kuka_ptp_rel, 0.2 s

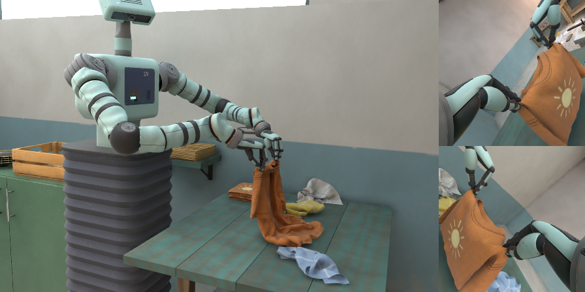R joints 46 29 -51 94 36 -60 58, 550 -19 1043, 30 16 -94, 83 44 34, 0, tips 11 38 104, 19 42 105, 3 37 104. L joints 41 51 -48 100 47 -44 45, 550 161 1044, 30 -16 -94, -83 44 -34, 0, tips 12 -35 105, 19 -44 106, 4 -34 103. Torso joints 401. Base. Camera 945 -1257 1324, -40 90 -16, 91 41 3

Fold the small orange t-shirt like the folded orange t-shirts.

R: PTP_REL {A1 0.29, A2 -0.41, A3 -0.03, A4 -0.48, A5 -0.06, A6 0.01, A7 -0.02}
L: PTP_REL {A1 0.13, A2 0.16, A3 -0.03, A4 -0.19, A5 0.26, A6 0.24, A7 -0.29}
SET_base({forward -1.4, left -1.1, turn_left 0.01})
